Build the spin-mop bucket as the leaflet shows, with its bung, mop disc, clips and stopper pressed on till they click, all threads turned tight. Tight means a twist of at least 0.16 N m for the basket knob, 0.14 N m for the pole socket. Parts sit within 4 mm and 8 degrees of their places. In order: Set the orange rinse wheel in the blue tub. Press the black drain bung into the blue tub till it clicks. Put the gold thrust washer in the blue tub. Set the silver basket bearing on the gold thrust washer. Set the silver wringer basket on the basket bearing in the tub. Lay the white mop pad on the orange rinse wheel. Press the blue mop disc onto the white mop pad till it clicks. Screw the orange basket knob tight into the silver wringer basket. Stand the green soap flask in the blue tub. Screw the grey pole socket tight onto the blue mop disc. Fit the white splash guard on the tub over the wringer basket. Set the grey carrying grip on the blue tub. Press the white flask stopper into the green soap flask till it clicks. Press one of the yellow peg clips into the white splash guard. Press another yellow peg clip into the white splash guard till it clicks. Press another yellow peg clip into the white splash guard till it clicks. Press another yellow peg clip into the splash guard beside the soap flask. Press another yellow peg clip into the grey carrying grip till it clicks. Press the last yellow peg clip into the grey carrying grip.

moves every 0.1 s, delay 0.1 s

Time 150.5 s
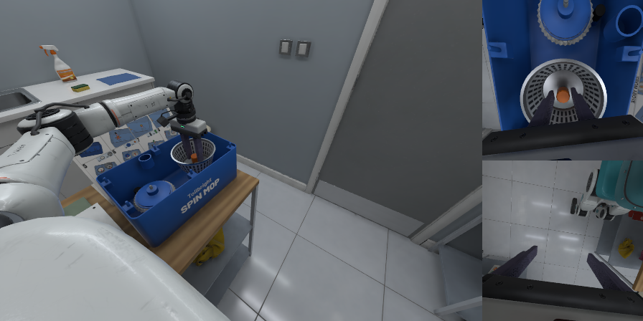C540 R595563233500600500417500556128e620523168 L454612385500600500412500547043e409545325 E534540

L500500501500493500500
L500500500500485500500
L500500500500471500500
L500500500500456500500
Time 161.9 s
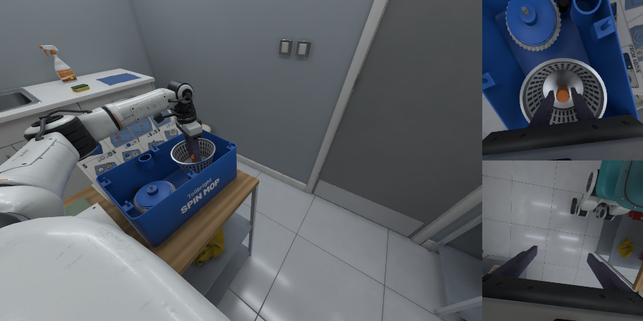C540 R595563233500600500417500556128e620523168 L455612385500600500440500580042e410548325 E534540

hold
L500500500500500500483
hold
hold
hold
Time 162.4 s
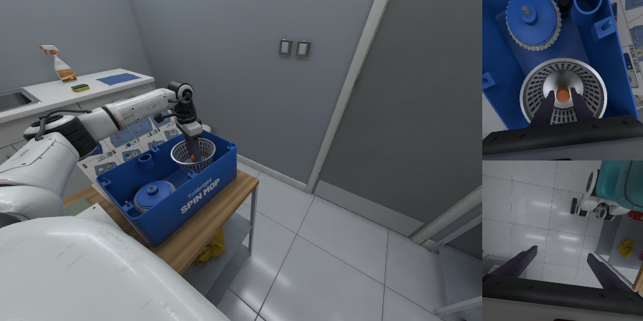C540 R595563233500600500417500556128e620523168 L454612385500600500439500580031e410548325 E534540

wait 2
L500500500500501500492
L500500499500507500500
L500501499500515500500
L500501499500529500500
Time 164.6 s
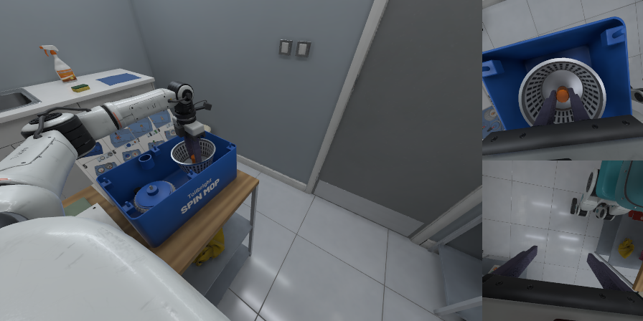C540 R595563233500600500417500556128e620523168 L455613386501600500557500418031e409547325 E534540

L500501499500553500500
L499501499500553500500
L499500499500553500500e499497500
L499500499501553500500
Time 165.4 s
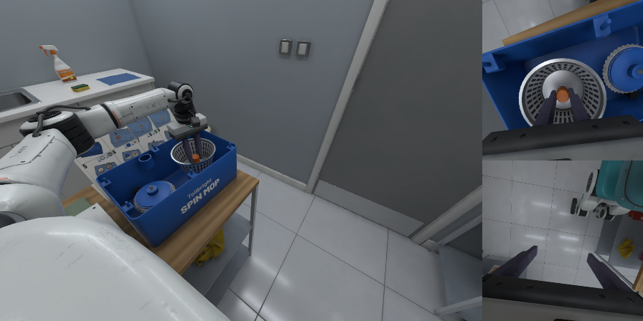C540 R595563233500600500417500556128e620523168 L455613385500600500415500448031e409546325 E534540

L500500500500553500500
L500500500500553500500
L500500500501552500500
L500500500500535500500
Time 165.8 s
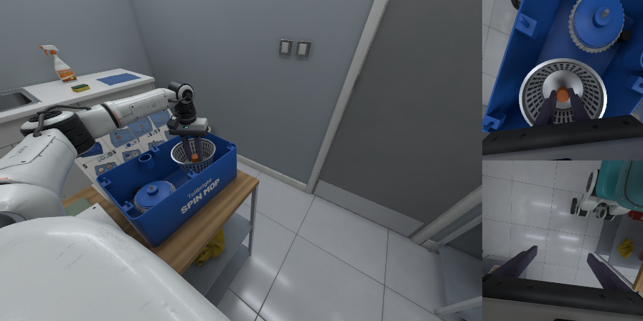C540 R595563233500600500417500556128e620523168 L455613385500600500404500527031e409546325 E534540

L500500500500513500500
hold
hold
L500500500500500500512
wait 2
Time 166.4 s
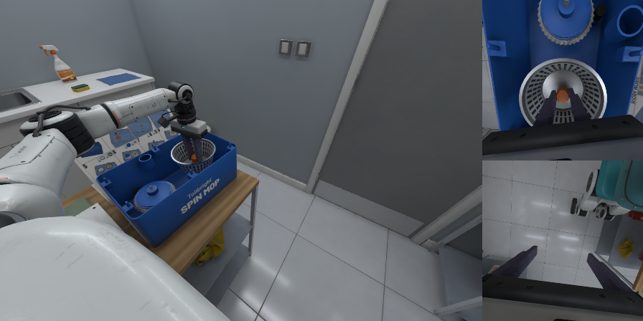C540 R595563233500600500417500556128e620523168 L454613385500600500412500547031e409546325 E534540

hold
hold
hold
L500500500500497500500
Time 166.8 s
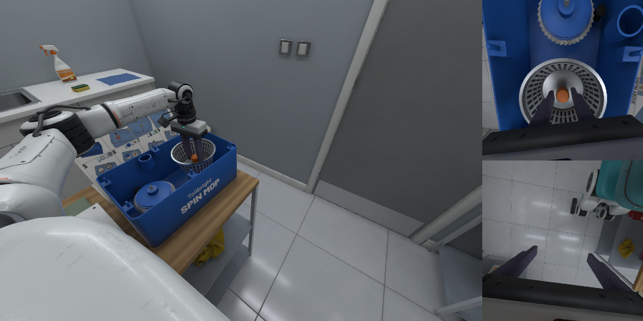C540 R595563233500600500417500556128e620523168 L455613385500600500411500547043e409546325 E534540

L500500500500490500500
L500500500500479500500
L500500500500464500500e499496500
L500500500500453500500
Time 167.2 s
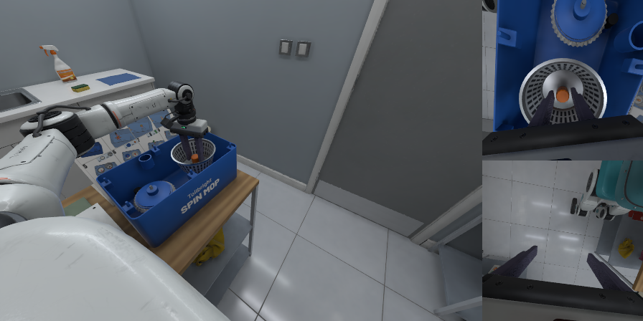C540 R595563233500600500417500556128e620523168 L455613385500600500401500515043e409545325 E534540

L500499500500449500500
L500500499500448500500
L500500500500448500500
L500500500500449499500
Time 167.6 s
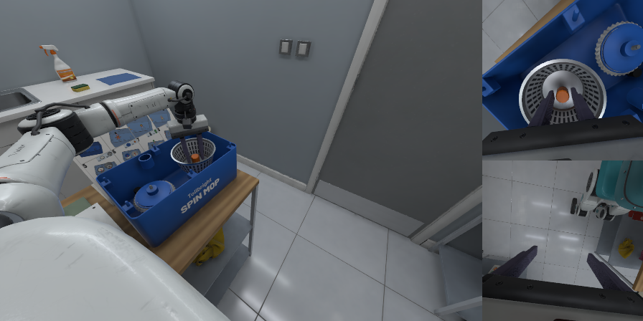C540 R595563233500600500417500556128e620523168 L455612385500600500426500433043e409545325 E534540

L500500500500449499500
L500500500500448500500
L500500500500448500500
L500500500500449500500
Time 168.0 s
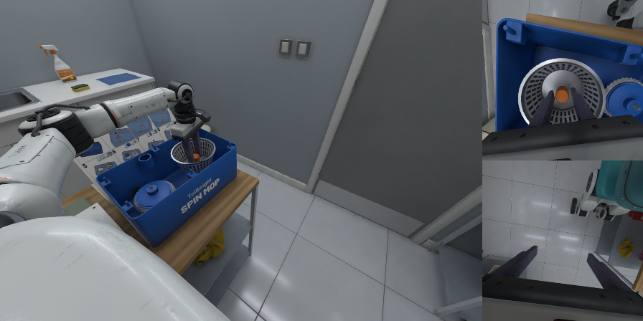C540 R595563233500600500417500556128e620523168 L455612385500600500496500400043e409546325 E534540

L500500500500449500500
L500501500500448500500
L500500500500448500500
L500500500500449499500
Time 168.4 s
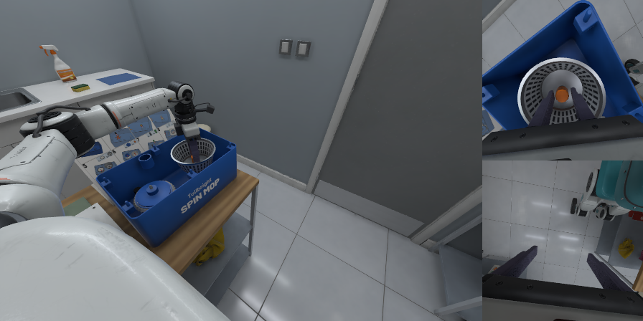C540 R595563233500600500417500556128e620523168 L455612385500600500568500427043e409547325 E534540

L500500500500449499500
L500500500500457500500
L500500500500477500500
L500500500500493500500
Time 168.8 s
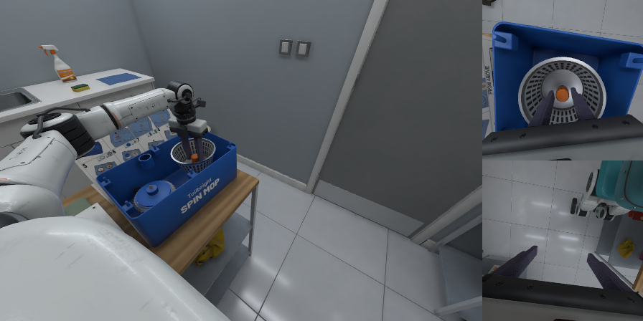C540 R595563233500600500417500556128e620523168 L455612385501600500595500468043e409547325 E534540

hold
hold
L500500500500501500483
hold
hold
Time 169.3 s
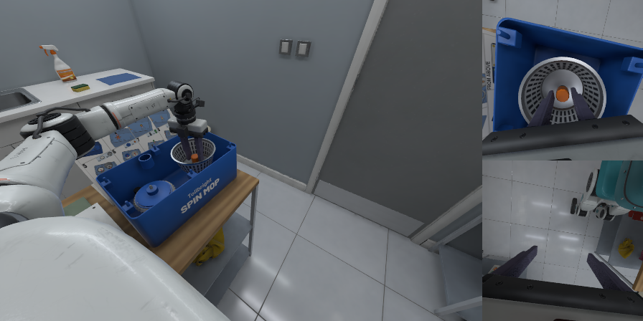C540 R595563233500600500417500556128e620523168 L454612385500600500595500468031e409547325 E534540

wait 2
L500500500500500500492
L500500500500503500500e500495501
L500500500500510500500e500497500
L500501500500521500500
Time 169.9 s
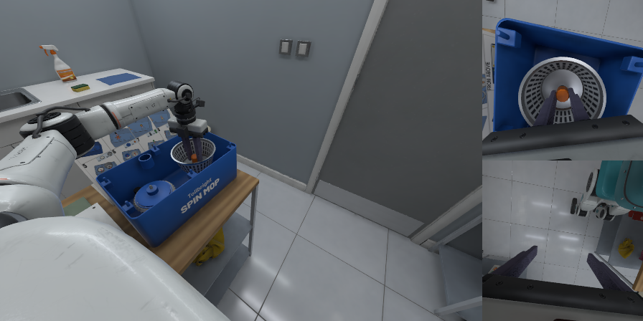C540 R595563233500600500417500556128e620523168 L454612385500600500593500465031e409546325 E534540

L500501500500536500500
L500501500500547500500
L500501500500550500500
L501501500500551500500
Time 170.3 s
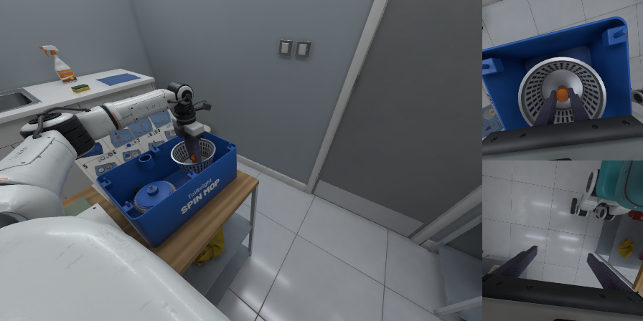C540 R595564233500600500417500556128e620524168 L454613385501600500559500419031e409547325 E534540

L501500500500551500500
L501500500500551500500
L501500499501551500500
L501500499501552500500
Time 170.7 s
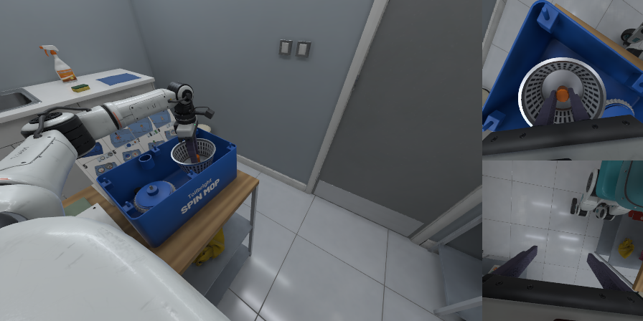C540 R595563233500600500417500556128e620524168 L454613386501600500485500401031e409547325 E534540

L501500499500552500500
L501500499500551500500
L501500499501551500500
L501500499501551500500e498495500
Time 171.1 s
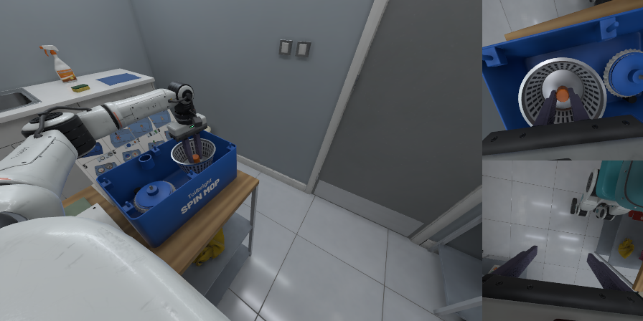C540 R595563233500600500417500556128e620523168 L454613386500600500419500441031e409547325 E534540

L500500499500551500500
L500500498500551500500
L500500498500551500500
L500500498500544500500
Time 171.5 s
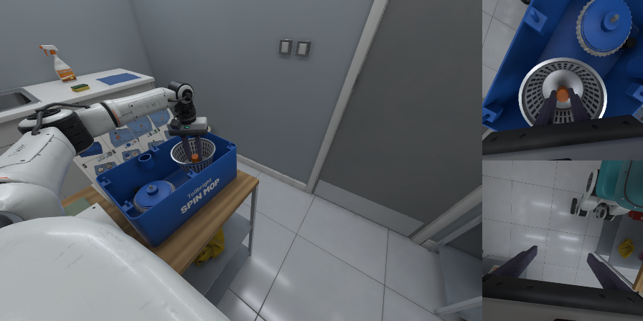C540 R595563233500600500417500556128e620523168 L455613386500600500401500514030e409545325 E534540

L500500498500524500500
L500500500500509500500
hold
hold
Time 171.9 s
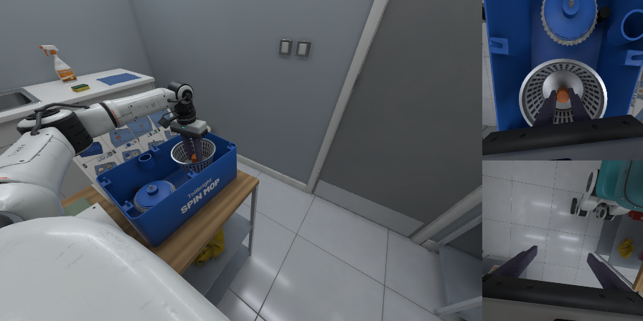C540 R595563233500600500417500556128e620523168 L454613385500600500410500543031e409545325 E534540

hold
L500500500500501500518
hold
hold
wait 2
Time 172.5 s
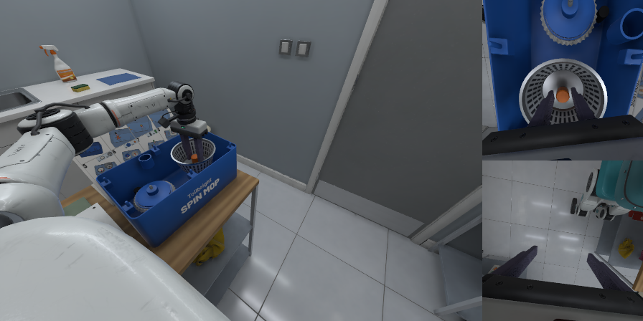C540 R595563233500600500417500556128e620523168 L454613385500600500410500544049e409545325 E534540

hold
L500498500
L500493500
L499485500
L497475499500499500500
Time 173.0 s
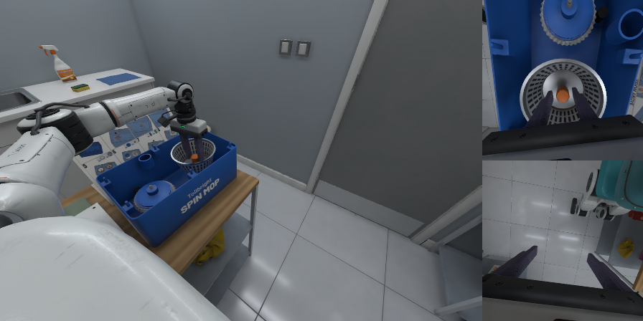C540 R595563233500600500417500556128e620523168 L454611385500600500410500544049e409544325 E534540

L493467497500496500500
L485466493500492500500
L478469489500488500500
L471475487500485500500
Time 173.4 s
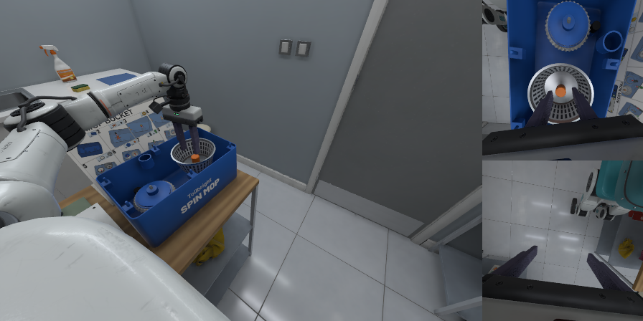C540 R595563233500600500417500556128e620523168 L450597383500600501407500536049e404540322 E534540

L466482485499483500500
L465487484499483500500
L466491484500483500500
L466495484499482500500
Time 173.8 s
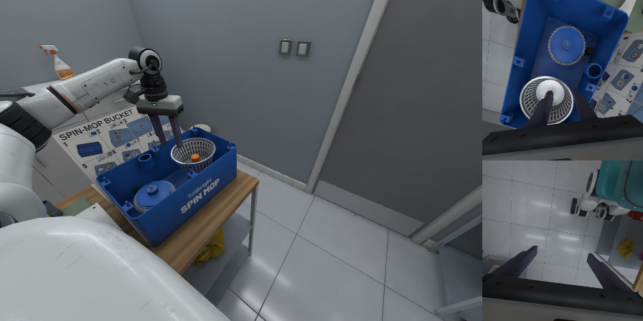C540 R595563233500600500417500556128e620523168 L433589376500600501400500508049e393538313 E534540

L465497484499482500500
L465500484500483500500
L465502484500483500500
L465502485499482500500
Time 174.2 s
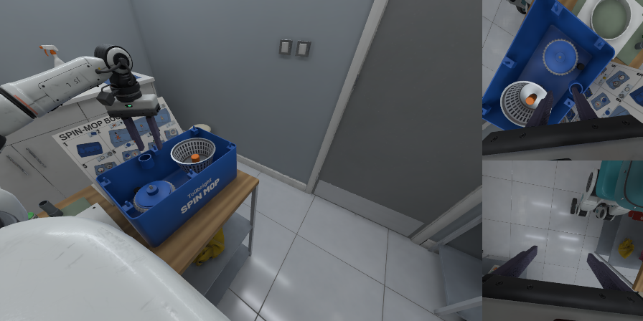C540 R595563233500600500417500556128e620523168 L417588369500600501402501480049e384535302 E534540

L466502485499482500500
L466503484500483500500
L466503484500483500500
L465503484500482500500e489498477
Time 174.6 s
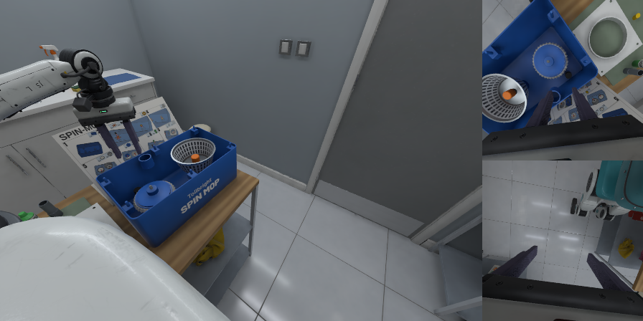C540 R595563233500600500417500556128e620523168 L404589362501600501409501458049e377532291 E534540

L465503484500482500500
L465503484500483500500
L465503484499483501500
L466504485499482501500
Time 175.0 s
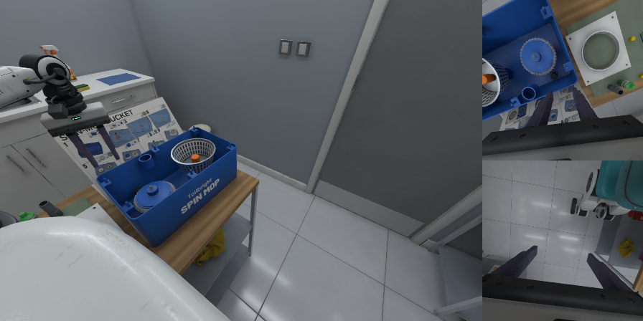C540 R595563233500600500417500556128e620523168 L388591355501600501424501435049e373532281 E534540

L466505485500482500500
L465507484500483500500
L465510484500483500500e496502482
L465512484500482500500
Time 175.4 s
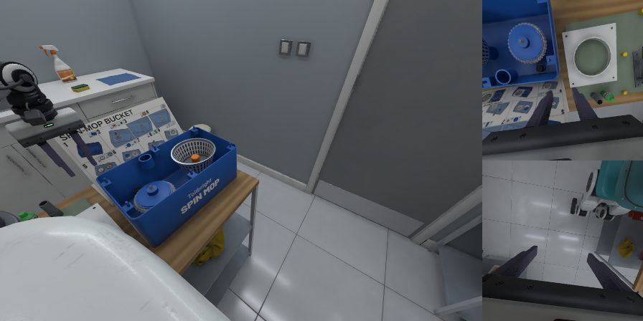C540 R595564233500600500417500556128e620524168 L371595347501600500448500415049e371531272 E534540

L465514485500483501500
L465514484500483501500
L466514484500482500500
L466515484500482500500
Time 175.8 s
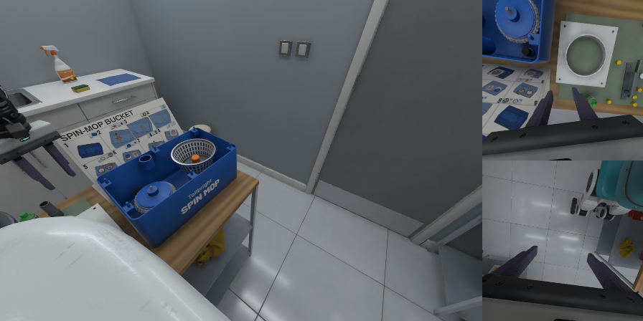C540 R595564233500600500417500556128e620524168 L355601340501600500473500404049e371531267 E534540

L465515485500483501500e499506495
L465514485500483501500
L466514485500483500500
L468514485500484500500
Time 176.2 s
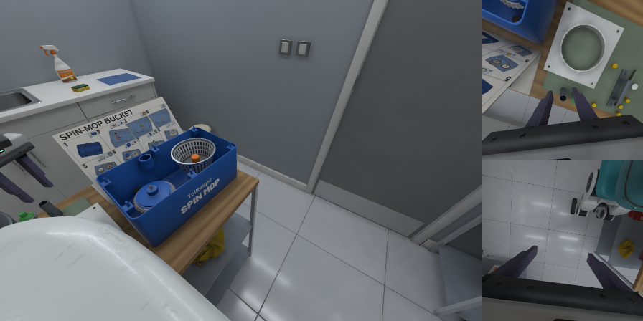C540 R595563233500600500417500556128e620523168 L340607334501600500500500400049e370533265 E534540

L472514487500485501500
L477512490500488501500
L484511493500492500500
L491509496500496500500
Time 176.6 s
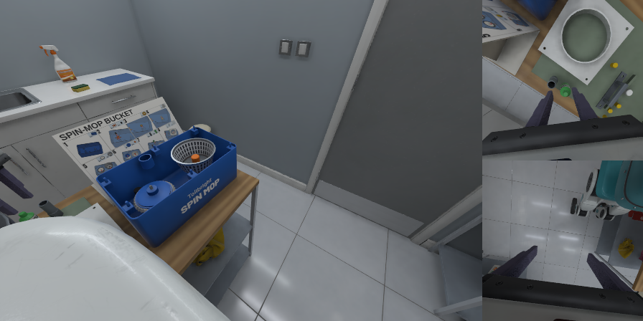C540 R595563233500600500417500556128e620523168 L330612329500600500517500401049e370535267 E534540

L496507498500498501500
hold
hold
hold
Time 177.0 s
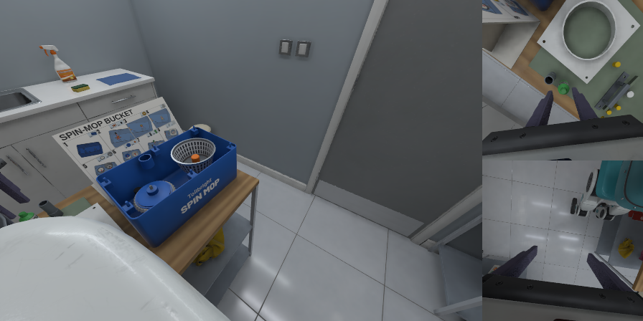C540 R595563233500600500417500556128e620523168 L328615328500600500520500402049e370535267 E534540

L499500500
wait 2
L500505499
L500512498
L500520499
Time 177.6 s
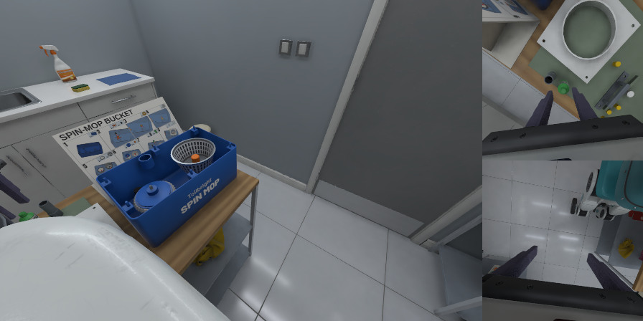C540 R595563233500600500417500556128e620523168 L328616328500600500520500402049e370536267 E534540

Re500500499 L500525499e501513504
L500522500
L500515501
L500507500
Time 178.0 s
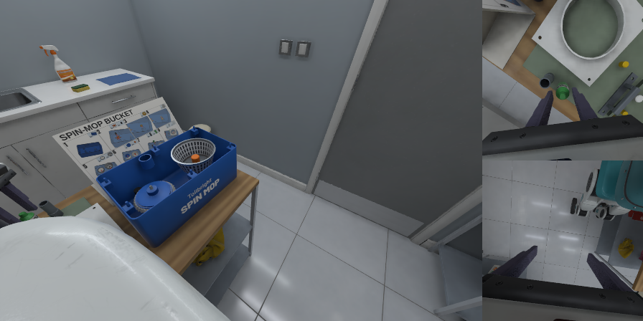C540 R595563233500600500417500556128e620523168 L328627328500600500520500402049e371541268 E534540

hold
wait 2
L500500500500500500482
hold
hold
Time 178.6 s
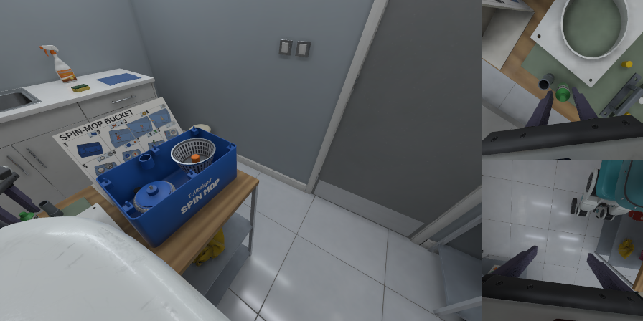C540 R595563233500600500417500556128e620523168 L328627328500600500520500402049e371541268 E534540

hold
hold
hold
L500497500
L500492500500500500496
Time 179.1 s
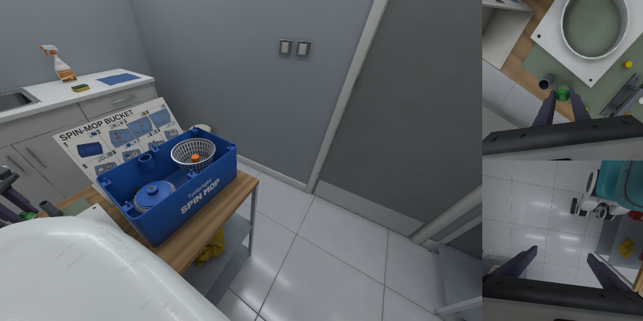C540 R595563233500600500417500556128e620523168 L328627328500600500520500402034e371540268 E534540

L500481500
L501469500
L503462501500499499500
L506459503e500487496
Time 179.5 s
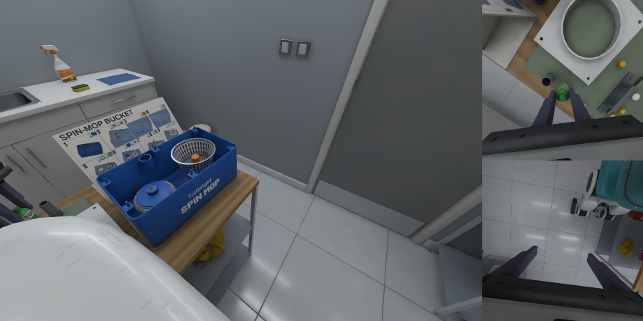C540 R595563233500600500417500556128e620523168 L329614328500600500521500402034e370535266 E534540

L513461507500498500500e500487496
L521467512500496500500e501487497
L530473516500494500500e500491502
L538477521500493500500
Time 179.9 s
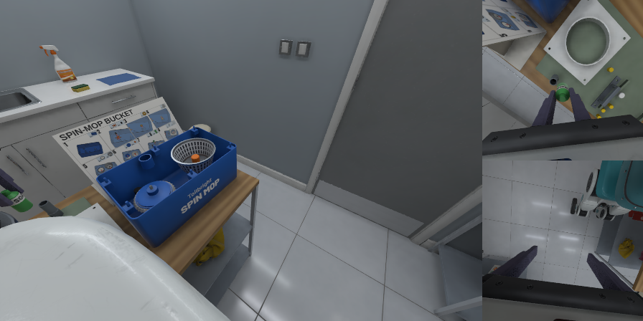C540 R595563233500600500417500556128e620523168 L336600332500600500525500403034e371530265 E534540

L543480523500493500500
L545481524500493499500
L545481524500492499500
L545480524500492499500e503499517
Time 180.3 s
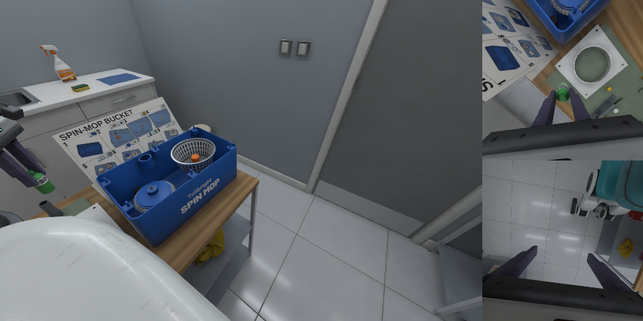C540 R595563233500600500417500556128e620523168 L355591342500600500536500407034e372526269 E534540

L545481524500492499500e503504521
L545481525500492499500
L545484525500492500500
L546489525500491500500
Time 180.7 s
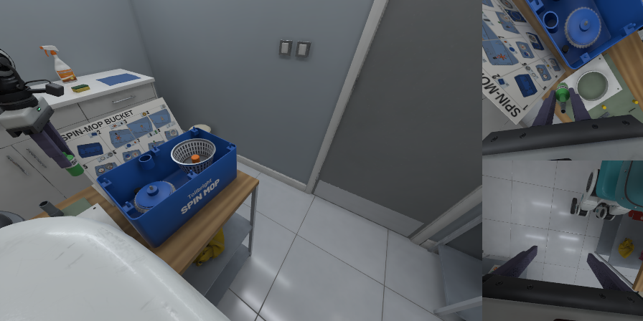C540 R595564233500600500417500556128e620524168 L375583353500600500547500412034e374528280 E534540

L547492525500491500500
L548496525500492500500
L547499525501492499500
L543501524501492499500
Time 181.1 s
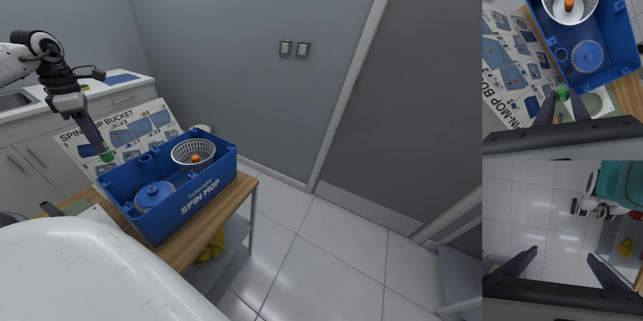C540 R595564233500600500417500556128e620524168 L396580364500600500558500419034e379531295 E534540

L537503521500493500500
L530506517500495500500
L520508511500497500500
L510508505501498500500
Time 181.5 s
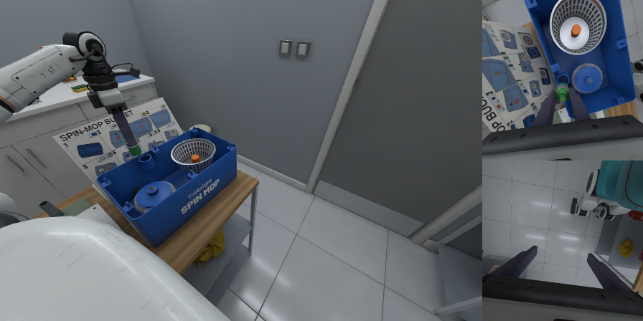C540 R595564233500600500417500556128e620524168 L411582372500600499566500424034e386536305 E534540

L503506501
L500503500
L500501500500500499500
L500500500
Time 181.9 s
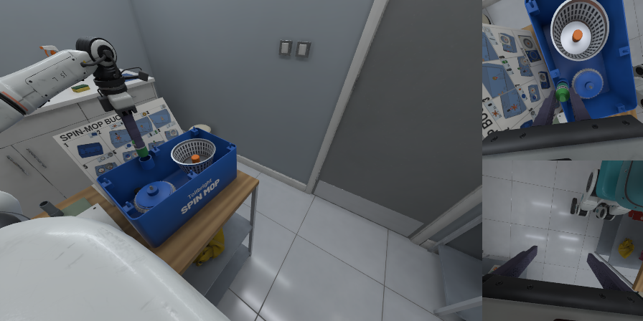C540 R595564233500600500417500556128e620524168 L413584373500600500567500425034e386536305 E534540

hold
hold
hold
L500502500
L500504500
